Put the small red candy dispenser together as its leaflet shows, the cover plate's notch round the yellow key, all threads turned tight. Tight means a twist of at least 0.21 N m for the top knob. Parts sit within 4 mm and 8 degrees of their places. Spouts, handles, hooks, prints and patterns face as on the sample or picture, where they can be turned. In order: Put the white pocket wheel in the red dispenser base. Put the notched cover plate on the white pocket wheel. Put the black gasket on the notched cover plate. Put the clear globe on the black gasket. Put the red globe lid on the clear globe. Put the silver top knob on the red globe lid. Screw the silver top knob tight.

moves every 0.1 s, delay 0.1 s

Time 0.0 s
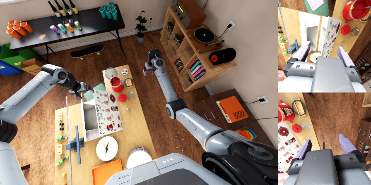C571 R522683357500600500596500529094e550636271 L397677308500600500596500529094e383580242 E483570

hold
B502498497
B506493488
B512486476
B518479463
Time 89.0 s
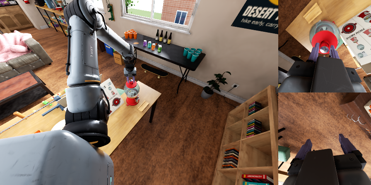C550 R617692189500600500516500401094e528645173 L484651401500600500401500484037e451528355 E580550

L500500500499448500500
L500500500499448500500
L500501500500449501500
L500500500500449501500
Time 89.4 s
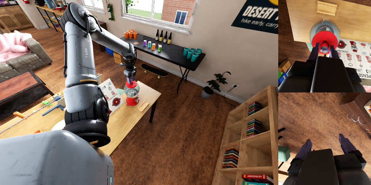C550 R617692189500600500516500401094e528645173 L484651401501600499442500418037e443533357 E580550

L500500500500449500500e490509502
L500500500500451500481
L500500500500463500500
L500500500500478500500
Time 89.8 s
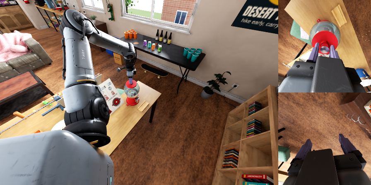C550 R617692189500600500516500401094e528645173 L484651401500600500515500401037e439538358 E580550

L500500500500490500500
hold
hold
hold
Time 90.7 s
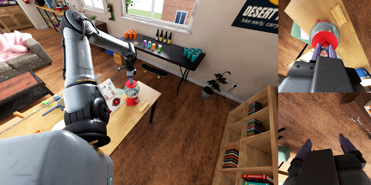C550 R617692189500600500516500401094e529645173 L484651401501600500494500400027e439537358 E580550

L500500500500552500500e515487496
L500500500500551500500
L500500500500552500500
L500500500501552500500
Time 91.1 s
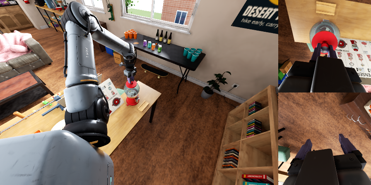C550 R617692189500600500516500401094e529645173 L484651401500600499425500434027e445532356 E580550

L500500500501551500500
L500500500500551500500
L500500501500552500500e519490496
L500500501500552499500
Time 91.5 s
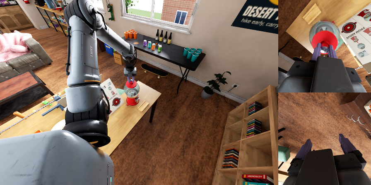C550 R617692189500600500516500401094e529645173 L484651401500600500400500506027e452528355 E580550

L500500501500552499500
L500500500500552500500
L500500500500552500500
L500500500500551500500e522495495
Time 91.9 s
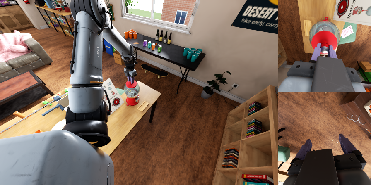C550 R617692189500600500516500401094e529645173 L484651401500600499435501576027e460525353 E580550

L500500500500551499500
L500500500500552499500
L500500500500552500500
L500500500501551500500
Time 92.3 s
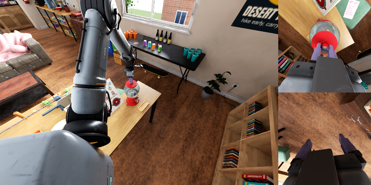C550 R617692189500600500516500401094e529645173 L484651401501600499507501600027e469523351 E580550

L500500500501551500500e524501495
L500500500500552500500
L500500500500552500500
L500500500500551500500
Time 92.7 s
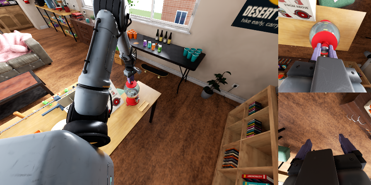C550 R617692189500600500516500401094e529645173 L484651401500600499576500565027e479523349 E580550

L500500500500551500500
L500500500501549500510
L500500500501537500500
L500500500500522500500
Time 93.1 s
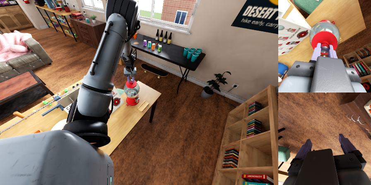C550 R617692189500600500516500401094e529645173 L484651401500600500600500497027e487525347 E580550

L500500500500511500500
hold
hold
hold
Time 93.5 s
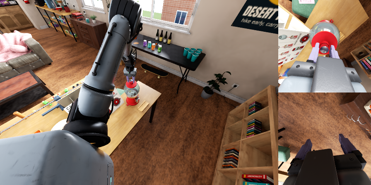C550 R617692189500600500516500401094e529645173 L484651401500600500599500483037e490526346 E580550

hold
L500500500500478500500
L500500500500456500500
L500500500500448500500e482495503
L500500500499448500500
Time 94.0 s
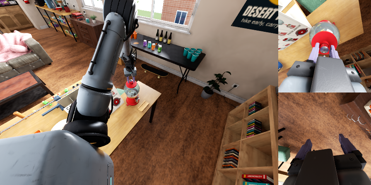C550 R617692189500600500516500401094e529645173 L484651401500600500597500525037e486524347 E580550

L500500500499448500500
L500500500500449500500
L500500500500449500500
L500500500500449500500
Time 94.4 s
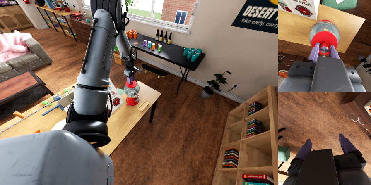C550 R617692189500600500516500401094e529645173 L484651401501600499551500586037e476523349 E580550

L500500500500448501500
L500500500500448501500e483501503
L500500500500449500500
L500500500500449500500
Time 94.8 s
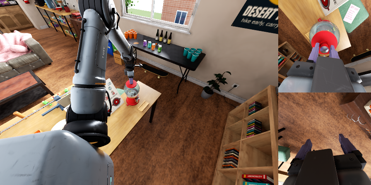C550 R617692189500600500516500401094e529645173 L484651401500600499474501597037e467523351 E580550

L500500500500448500500
L500500500500449500500
L500500500500449500500
L500500500500448501500e485506504
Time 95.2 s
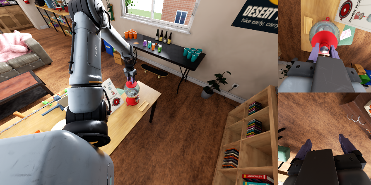C550 R617691189500600500516500401094e529645173 L484651401501600500414501551037e458525353 E580550

L500500500500448501500
L500500500500449500500
L500501500500449500500
L500500500500448500500
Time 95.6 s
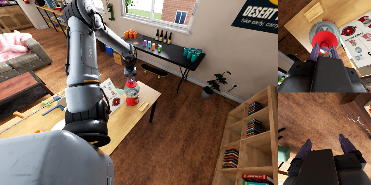C550 R617692189500600500516500401094e528645173 L484651401501600500403500474037e450528355 E580550

L501500500500448500500
L500500500499449500500e489510504
L500500500499449500500
L500500500500448501500
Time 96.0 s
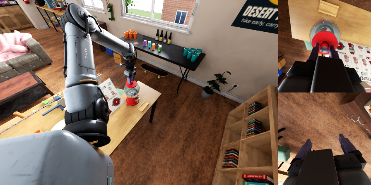C550 R617692189500600500516500401094e529645173 L484651401501600500450500413037e444533357 E580550

L500501500500448501500
L500500500500451500482
L500500500500464500500
L500500500500478500500
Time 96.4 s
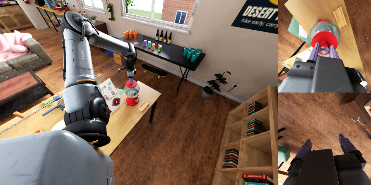C550 R617692189500600500516500401094e529645173 L484651401500600500522500402037e438538358 E580550

L500500500500490500500
L500500500500497500500
hold
hold
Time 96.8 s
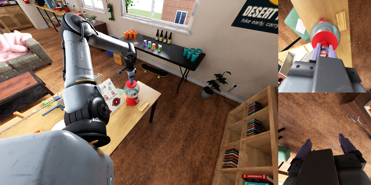C550 R617692189500600500516500401094e529645173 L484651401500600500535500406027e437540359 E580550

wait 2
L500500500500522500500
L500500500500544500500
L500500500500551500500e513486496
L500500500500552500500
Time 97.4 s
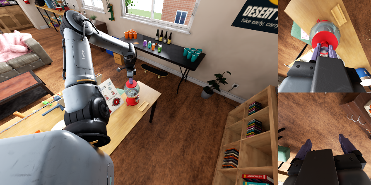C550 R617692189500600500516500401094e529645173 L484651401500600500493500400027e439538358 E580550

L500500500500552500500
L500500500500552500500
L500500500500551500500
L500500500500551500500
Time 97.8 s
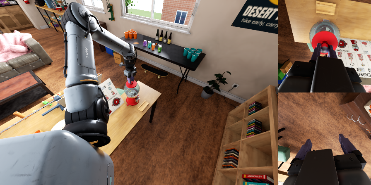C550 R617692189500600500516500401094e529645173 L484651401500600499425500434027e445532356 E580550

L500500500500552500500e517489496
L500500500500552499500
L500500500500552499500
L500500501500551500500
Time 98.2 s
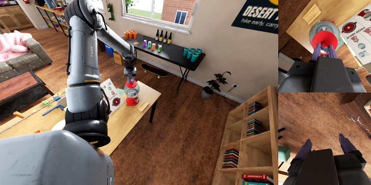C550 R617692189500600500516500401094e529645173 L484651401500600499400500507027e452528355 E580550

L500500501500551500500e520492495
L500500500500551499500
L500500500500552499500
L500500500500552499500
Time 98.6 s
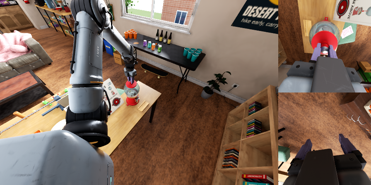C550 R617692189500600500516500401094e529645173 L484651401500600499434501575027e460525353 E580550

L500500500500552499500
L500500500500552500500e523497495
L500500500500551500500
L500500500500551500500
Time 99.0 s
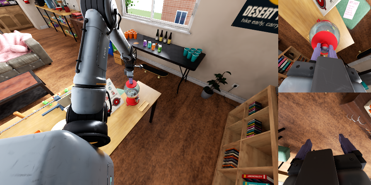C550 R617692189500600500516500401094e529645173 L484651401500600499507501600027e469523351 E580550

L500500500500552500500
L500500500501552500500
L500500500501552500500
L500500500500551500500e523504496
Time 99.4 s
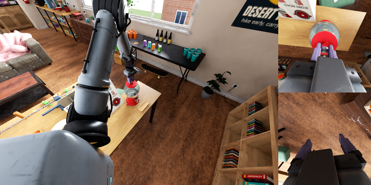C550 R617692189500600500516500401094e529645173 L484651401500600500576500565027e478523349 E580550

L500500500500551500500
L500500500500549500510
L500500500500537500500
L500500500500522500500
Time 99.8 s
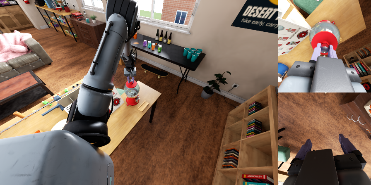C550 R617692189500600500516500401094e529645173 L484651401500600500600500497027e487525347 E580550

L500500500500510500500
hold
hold
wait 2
L500500500500477500500
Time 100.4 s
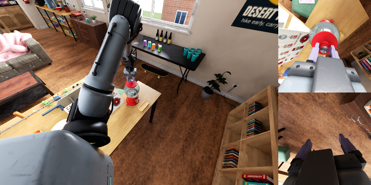C550 R617692189500600500516500401094e529645173 L484651401500600500599500483037e489526347 E580550

L500500500500454500500
L500500500500446500500e480494504
L500500500500445500500
L500500500500445500500
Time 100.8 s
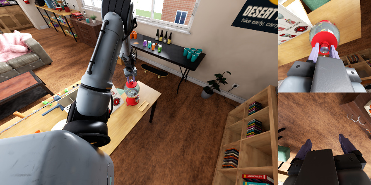C550 R617692189500600500516500401094e529644173 L484652401500600500593500537037e483524348 E580550

L500500500500445500500
L500500499500445500500
L500500499500445500500
L500500500500445500500e481501504
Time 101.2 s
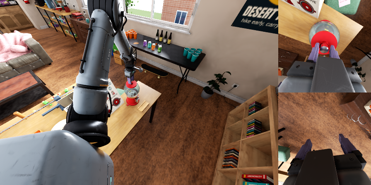C550 R617692189500600500516500401094e529645173 L484652401500600500534500594037e473523350 E580550

L500500501500446500500
L500500501500446500500
L500500500500445500500
L500500500500445500500
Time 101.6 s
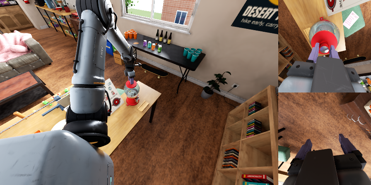C550 R617692189500600500516500401094e528645173 L484652401500600500454500589037e464524352 E580550

L500500500499445500500
L500500500499445500500
L500500500500446501500e485507503
L500500500500446501500
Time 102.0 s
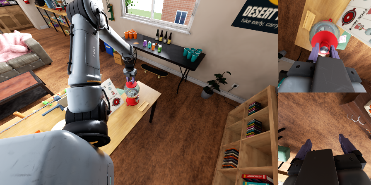C550 R617692189500600500516500401094e528645173 L484652401501600499403501525037e454527354 E580550

L500500500500445500500
L500500500500445500500
L500500500500446501500
L500500500500446501500
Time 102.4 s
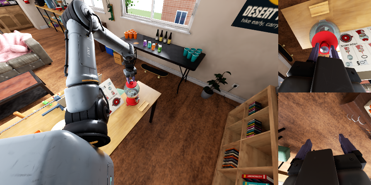C550 R617692189500600500516500401094e529645173 L484651401501600500417500445037e446531356 E580550

L500500500500448500482
L500501500500461500500
L500500500500477500500e498503501
L500500500500490500500
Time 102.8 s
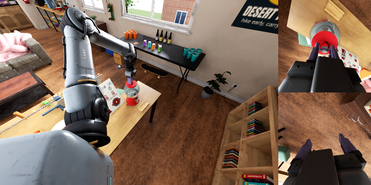C550 R617692189500600500516500401094e529645173 L484651401500600500475500403037e441536358 E580550

hold
hold
hold
hold
L500500500500522500500
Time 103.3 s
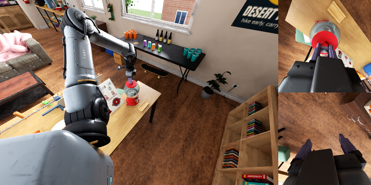C550 R617692189500600500516500401094e529645173 L484651401500600500483500401027e441536358 E580550

L500500500500544500500
L500500500500552500500
L500500500500552500500
L500500500500552500500
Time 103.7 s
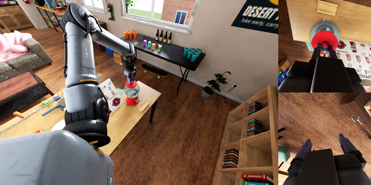C550 R617692189500600500516500401094e529645173 L484651401500600500429500430027e444533357 E580550

L500500500500552500500e518489496
L500500500500552500500
L500500500500552500500
L500500500500552500500
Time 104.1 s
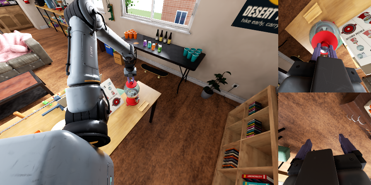C550 R617692189500600500516500401094e529645173 L484651401500600500400500501027e452528355 E580550

L500500500500552499500
L500500500500552499500
L500500500500552500500e522493495
L500500500500552500500
